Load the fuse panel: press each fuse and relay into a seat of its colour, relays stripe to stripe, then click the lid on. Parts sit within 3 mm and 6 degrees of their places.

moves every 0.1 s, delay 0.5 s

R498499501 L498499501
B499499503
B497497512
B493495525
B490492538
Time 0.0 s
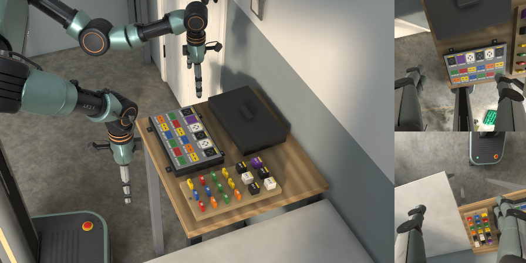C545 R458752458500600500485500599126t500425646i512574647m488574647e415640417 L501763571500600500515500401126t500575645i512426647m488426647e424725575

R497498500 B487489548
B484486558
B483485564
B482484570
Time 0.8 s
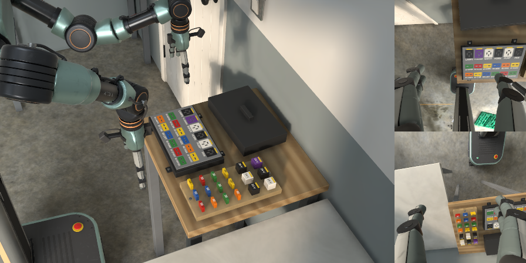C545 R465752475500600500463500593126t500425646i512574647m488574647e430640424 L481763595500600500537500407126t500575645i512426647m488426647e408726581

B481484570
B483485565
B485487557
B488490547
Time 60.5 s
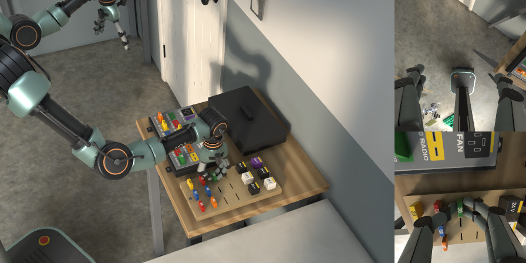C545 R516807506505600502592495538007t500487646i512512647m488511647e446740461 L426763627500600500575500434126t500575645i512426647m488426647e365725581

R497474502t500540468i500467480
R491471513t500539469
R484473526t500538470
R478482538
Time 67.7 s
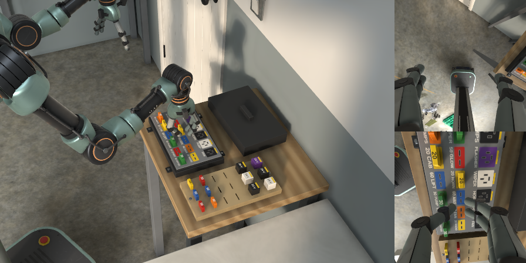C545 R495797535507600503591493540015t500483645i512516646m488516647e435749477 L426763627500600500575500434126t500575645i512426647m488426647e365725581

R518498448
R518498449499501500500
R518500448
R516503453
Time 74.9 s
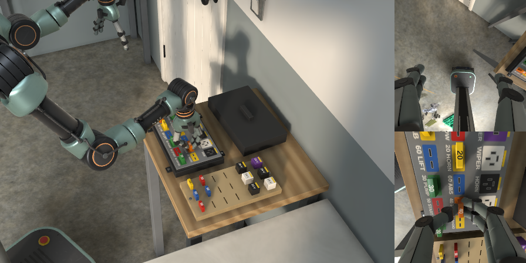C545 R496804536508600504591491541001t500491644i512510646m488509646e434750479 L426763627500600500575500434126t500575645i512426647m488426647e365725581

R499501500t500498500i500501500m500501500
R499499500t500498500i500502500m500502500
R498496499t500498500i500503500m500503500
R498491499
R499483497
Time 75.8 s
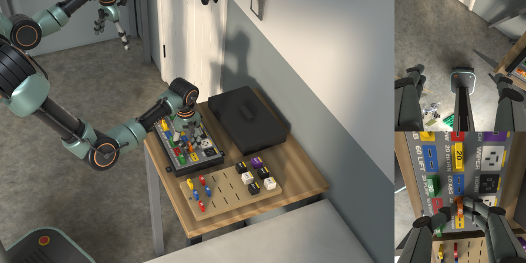C545 R496803536507600504591492541009t500487644i512513646m488512647e434750478 L426763628500600500575500434126t500575645i512426647m488426647e365725581

R515499450500501501500m500501500
R515499450499501501500
R515499452499501501500
R515500453
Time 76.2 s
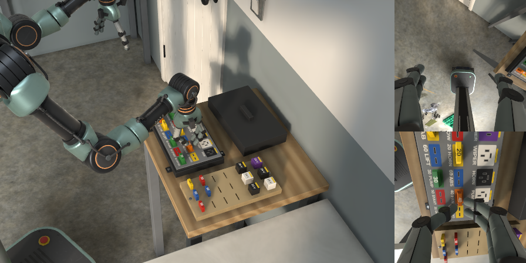C545 R499797529507600503591492540012t500486645i512514646m488515647e439747468 L426763628500600500575500434126t500575645i512426647m488426647e365725581

R513504457500501500500
R508513471500501500500
R503520485
R500520495
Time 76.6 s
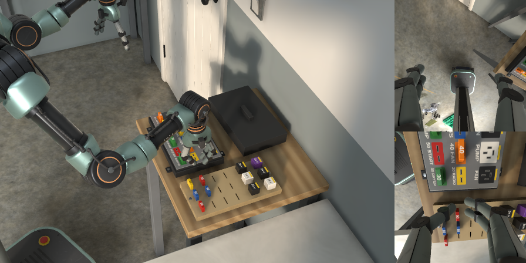C545 R506797507506600503592494539015t500483645i512516646m488516647e444738450 L426763627500600500575500434126t500575645i512426647m488426647e365725581

R499514499
R498506501
R498501500
hold
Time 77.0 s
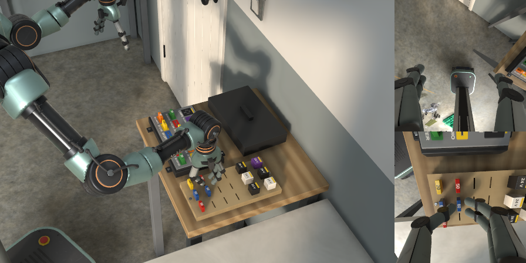C545 R511802491505600502592495538015t500483645i512516646m488516647e445733442 L426763627500600500575500434126t500575645i512426647m488426647e365725581

hold
hold
hold
Rt500505500i500496500m500495500
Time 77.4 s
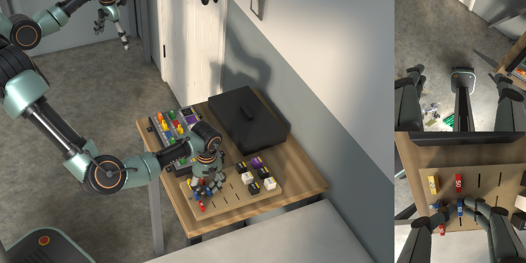C545 R511807491505600502592495538015t500483645i512516646m488516647e444735444 L426763628500600500575500434126t500575645i512426647m488426647e365725581

R499499500
Ri500496500m500495500
Rt500505500i500496500m500495500
Rt500499500i500496500m500494500
R498498500i500498500m500499500
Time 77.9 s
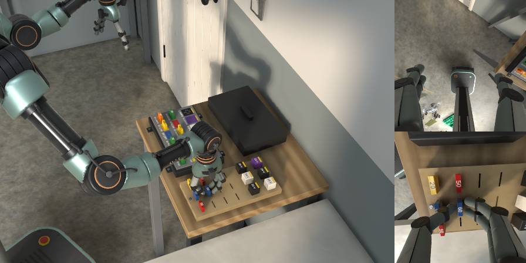C545 R512807491505600502592494538012t500485645i512515646m488514647e444735444 L426763627500600500575500434126t500575645i512426647m488426647e365725581

R498496500t500517492i500488495m500487494
R498491500t500534479i500477488m500476486
R499482499t500542467i500468480m500467478
R497474501t500540468
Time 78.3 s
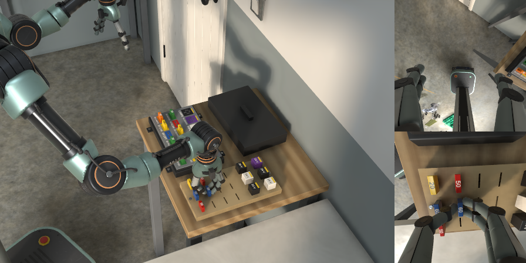C545 R512807491505600502592494538007t500487646i512511647m488510648e444735444 L426763627500600500575500434126t500575645i512426647m488426647e365725581

R490470513i500467479m500466478
R482473527t500539470
R476482538
R473492543
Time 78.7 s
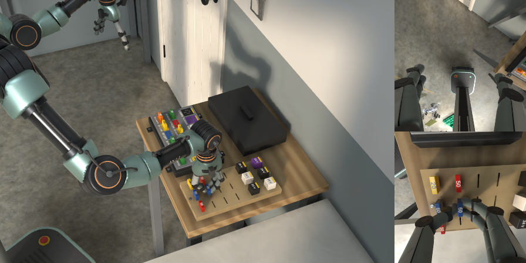C545 R512803491505600502592494538002t500490644i512510646m488509646e445734442 L426763627500600500575500434126t500575645i512426647m488426647e365725581

R473498544500501499500
R473499545
R472499544501500499500
R472498545
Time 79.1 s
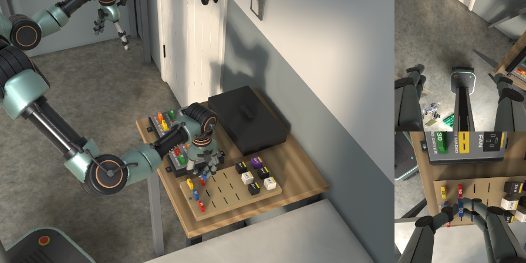C545 R504793504505600502592494538002t500491644i512510646m488509646e445735444 L426763627500600500575500434126t500575645i512426647m488426647e365725581

R472498544
R472498545500500499500
R473499543
R475500539
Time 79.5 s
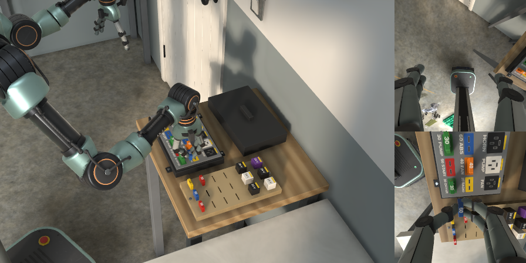C545 R493793523507600503592493537002t500491644i512510646m488509646e438746460 L426763628500600500575500434126t500575645i512426647m488426647e365725581

R479504532501500499500
R485509523
R491511512
R497511503
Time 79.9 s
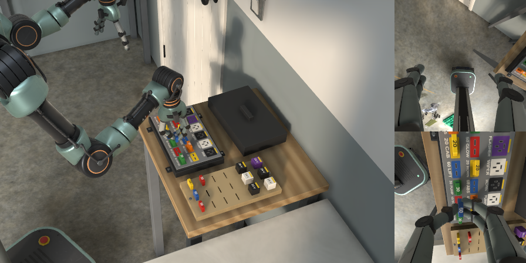C545 R483793539507600503592492537002t500491644i512510646m488509646e427754479 L426763628500600500575500434126t500575645i512426647m488426647e365725581

R499508499
hold
hold
hold
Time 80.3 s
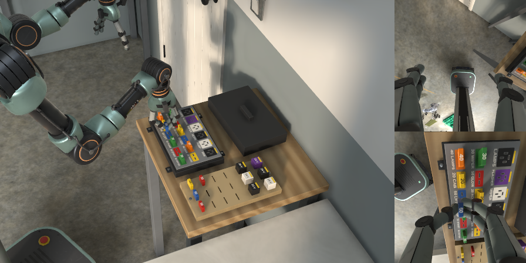C545 R476797550508600504592491537002t500491644i512510646m488509646e420755490 L426763628500600500575500434126t500575645i512426647m488426647e365725581

Rt500538471i500466478
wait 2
R499499499
hold
R499499499
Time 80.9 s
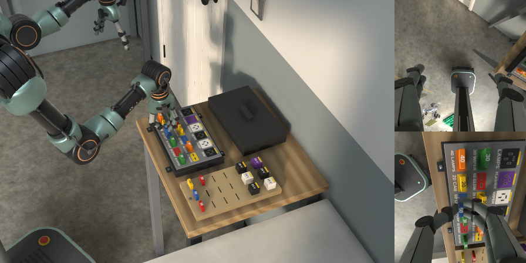C545 R476798550508600504592491537002t500491644i512510646m488509646e419755489 L426763628500600500575500434126t500575645i512426647m488426647e365725581

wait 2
R501500500500499500500
R503501501
R504502502500499499500
R503502502500498499500
R502503501
R500504500
R499504499
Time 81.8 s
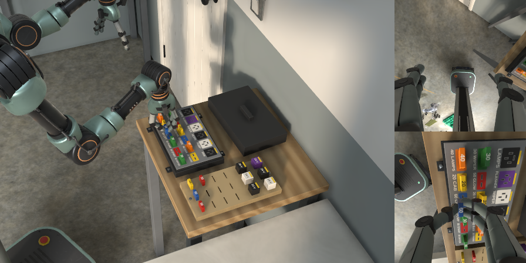C545 R477799550508600504592491538002t500491644i512510646m488509646e420755489 L426763628500600500575500434126t500575645i512426647m488426647e365725581

R498504499
R498505499
R498506499
R498506499
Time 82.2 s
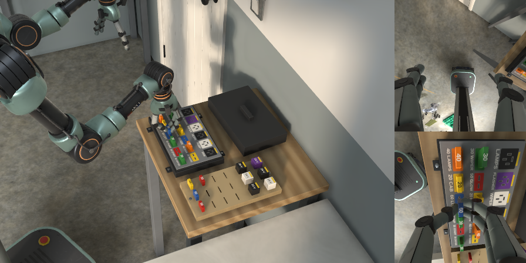C545 R479801551509600504591491540002t500491644i512510646m488509646e420755490 L426763628500600500575500434126t500575645i512426647m488426647e365725581

R498506498
R498508498
R498509498
R498510498
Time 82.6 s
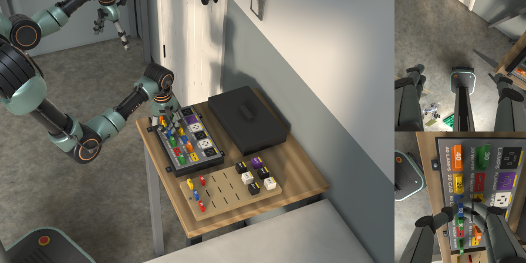C545 R479802551509600504591490540002t500491644i512510646m488509646e420755490 L426763627500600500575500434126t500575645i512426647m488426647e365725581

R498510498t500537472m500465477
R498510498
R498511498
Rt500539470i500468480m500466479
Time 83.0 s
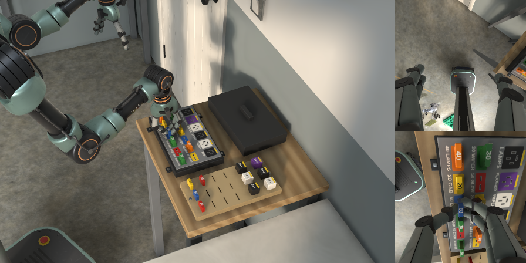C545 R479803551509599504591490540002t500491644i512510646m488509646e420755490 L426763627500600500575500434126t500575645i512426647m488426647e365725581

hold
hold
R499507498t500526485i500479490m500478489
R499503499t500505498i500496499m500496499
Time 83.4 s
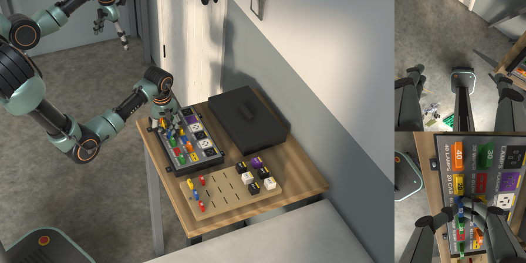C545 R479804551510599505591489540001t500491644i512510646m488509646e420755490 L426763627500600500575500434126t500575645i512426647m488426647e365725581

R499501499t500499500i500501500m500501500
R499500499t500498500i500502500m500502500
R499497499t500497500i500503500m500503500
R499492499
R500483497
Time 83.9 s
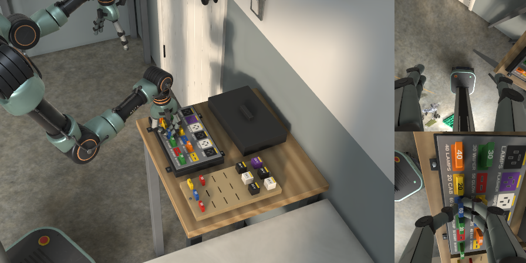C545 R478804551510599504591490540002t500491644i512510646m488510646e420755490 L426763627500600500575500434126t500575645i512426647m488426647e365725581

R502478492
R511484478t500499500i500501500m500503500
R520495464499501501500t500498501i500502500
R525499456
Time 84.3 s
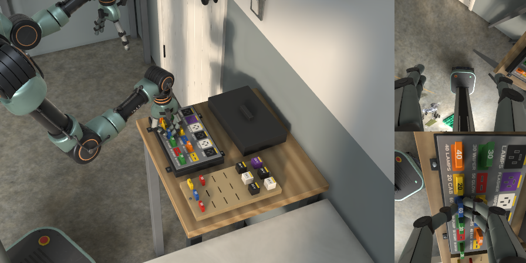C545 R479803551509600504591491540009t500487644i512513646m488512647e420755490 L426763628500600500575500434126t500575645i512426647m488426647e365725581

R526499454500500502500t500498501
R524499455
R524499456500501501500
R524499457t500499500
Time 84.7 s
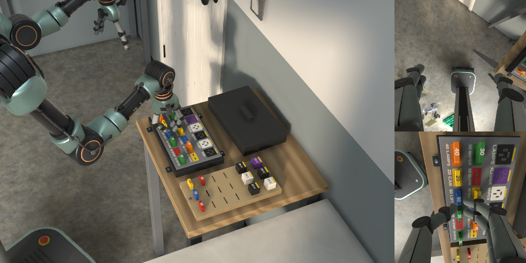C545 R483797542509600503592491539012t500486645i512514646m488515647e426754482 L426763628500600500575500434126t500575645i512426647m488426647e365725581

R524499455499501501500
R523501458
R521504462
R513513474
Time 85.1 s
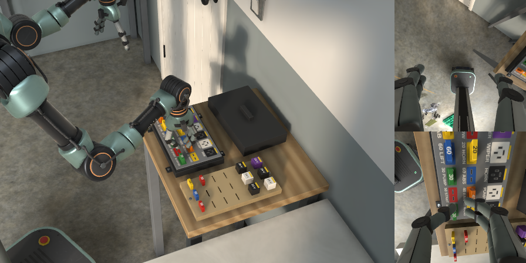C545 R495797523506600503592493539015t500484645i512516646m488516647e437748463 L426763627500600500575500434126t500575645i512426647m488426647e365725581

R505520488500500500500
R500519497
R499513500499500500500
R498506500
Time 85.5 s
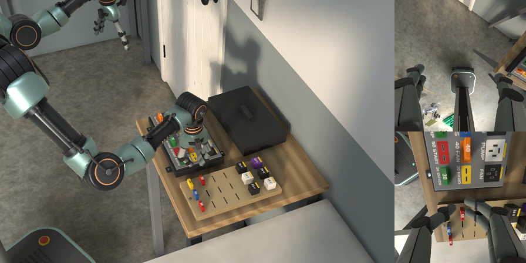C545 R504798507505600502592494538016t500483645i512516646m488516647e443739449 L426763627500600500575500434126t500575645i512426647m488426647e365725581

R498501500
hold
hold
R499499500t500504500i500497500m500495500
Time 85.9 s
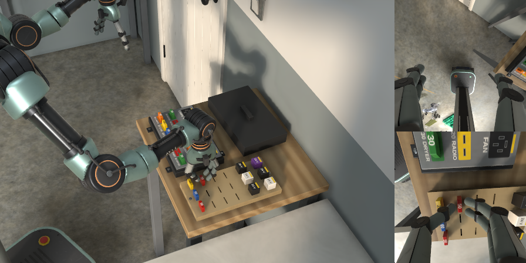C545 R507805501505600502592495538016t500483645i512516646m488516647e442740451 L426763627500600500575500434126t500575645i512426647m488426647e365725581

Rt500505500i500496500
Rm500494500
Rt500505500i500496500m500494500
Rt500503500i500496500m500494499
